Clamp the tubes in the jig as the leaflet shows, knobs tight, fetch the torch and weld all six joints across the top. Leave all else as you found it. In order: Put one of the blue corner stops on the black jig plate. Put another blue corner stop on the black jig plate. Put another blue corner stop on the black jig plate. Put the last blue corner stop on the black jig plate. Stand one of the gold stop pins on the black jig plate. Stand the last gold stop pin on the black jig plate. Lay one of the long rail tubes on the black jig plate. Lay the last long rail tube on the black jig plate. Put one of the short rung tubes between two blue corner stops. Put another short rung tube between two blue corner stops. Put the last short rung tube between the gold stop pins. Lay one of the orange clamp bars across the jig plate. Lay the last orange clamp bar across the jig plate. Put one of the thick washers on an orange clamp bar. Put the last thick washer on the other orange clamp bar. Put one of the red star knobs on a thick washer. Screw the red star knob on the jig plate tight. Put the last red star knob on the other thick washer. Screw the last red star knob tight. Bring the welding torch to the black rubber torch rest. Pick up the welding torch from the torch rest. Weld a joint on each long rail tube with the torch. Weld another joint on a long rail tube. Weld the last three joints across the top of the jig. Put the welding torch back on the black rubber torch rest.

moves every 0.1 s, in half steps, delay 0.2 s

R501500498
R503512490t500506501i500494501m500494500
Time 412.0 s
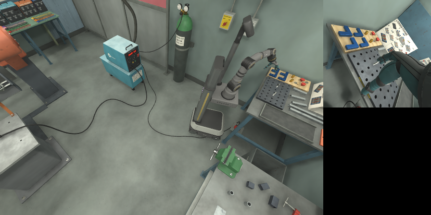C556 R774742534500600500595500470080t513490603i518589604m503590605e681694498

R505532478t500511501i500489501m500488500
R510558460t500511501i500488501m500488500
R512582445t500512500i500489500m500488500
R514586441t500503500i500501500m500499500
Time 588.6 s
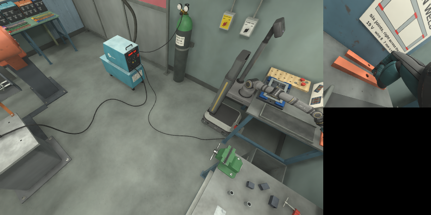C556 R839779365524591466552458426000t518537568i514541605m505537563e756745454

hold
hold
R500514500
R498528499
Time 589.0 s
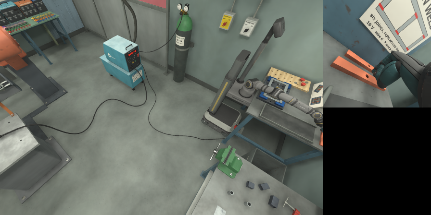C556 R840779365525591465553458426000t518537568i514541605m505537563e756745454

R498538499e495512493
R499536502e494510494
R504524518e493492501
R513512539e496470511
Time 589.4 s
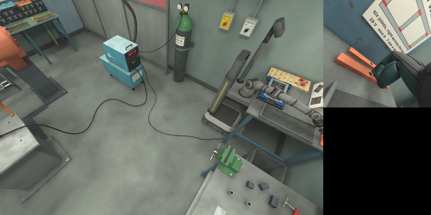C556 R839783365525591465553458426000t518537568i514541605m505537563e756746454

R518504555e497452521
R522504564502498501500i500498499e502448526
R523502567i501496499e504450530
R523502570i501496499e506454531
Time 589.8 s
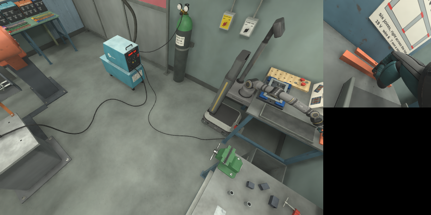C556 R842785371525590465553457427000t518537568i514543606m505537563e755741456

R523502570i501497499
R523502570i501495498
R525504571i501494498
R523504570
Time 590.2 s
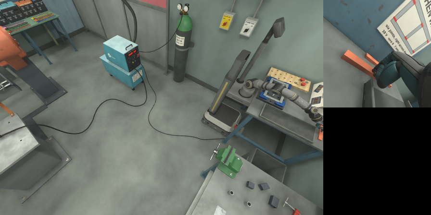C556 R845784382525591466553458427000t518537568i514542605m505537563e756734461

R524504565i500497499
R521500557
R515486540
R510470524
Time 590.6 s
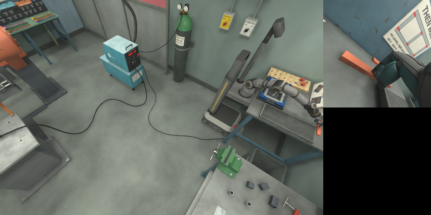C556 R848784391525591466553458427000t518537568i514540604m505537563e757730464

R504460509i500498499
R501456503
R500468500i500501500
hold
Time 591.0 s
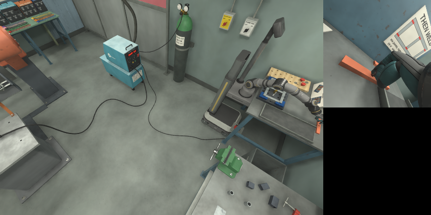C556 R850780395525591466553458427000t518537568i515537603m505537563e757727467

hold
hold
hold
hold
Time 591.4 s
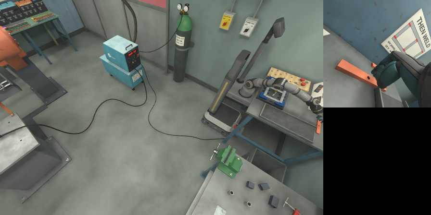C556 R850777395524591466553458427000t518537568i515537603m505537563e756727467

hold
hold
R499500497
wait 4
R500500496506494506500
R500500491512488511500
R500498487521478520500
R502498483529470527500
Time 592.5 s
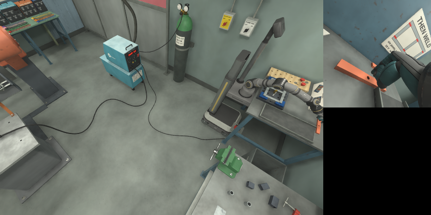C556 R850777395524591467555460427000t518537568i515537603m505537563e756727467

R502496483533464532500
R502498483533464532500
R502500488529468527500
R499504493522474519500
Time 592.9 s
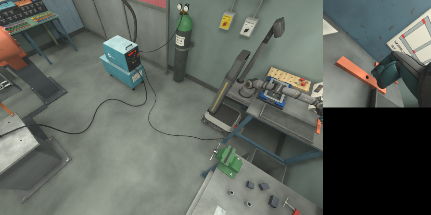C556 R850777392512598486571481432000t518537568i515537603m505537563e759739458

R497506496514484512500
hold
hold
hold
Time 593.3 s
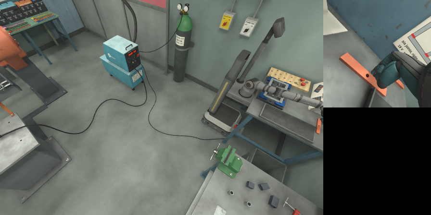C556 R850778392505600497579494439000t518537568i515537603m505537563e768748459

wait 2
Ri499504501
Rt500501506i499511503m500500503
Rt498494524i499526505m500502517
Rt496474536i500540503m499519535
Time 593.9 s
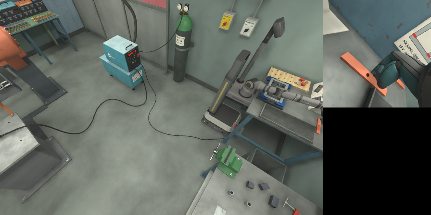C556 R849778392504600497580495440000t518537568i515539604m505537563e768748459

Rt496458530i502542499m498546538
Rt497458515i504529497m499546526
Rt499475502i503516496m500535509
Rt500488498i502507498m500518500
